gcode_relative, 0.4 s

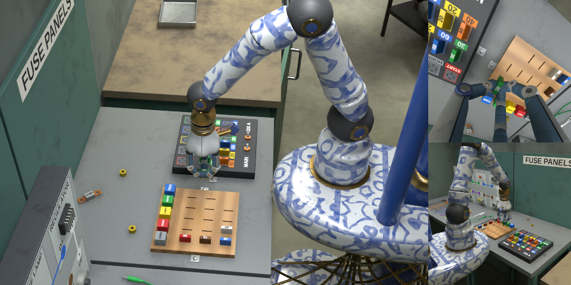R 412 79 98, -1 2 -100, -12 99 2, 2, tips 0 -13 145, 5 5 144, -4 5 145. Base. Camera 181 1155 1212, 14 -72 -68, -98 -20 1

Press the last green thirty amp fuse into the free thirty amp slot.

G91 G1 X-9.8 Y-93.4 Z0.6 A0.0 B0.0 C0.0 S45.9
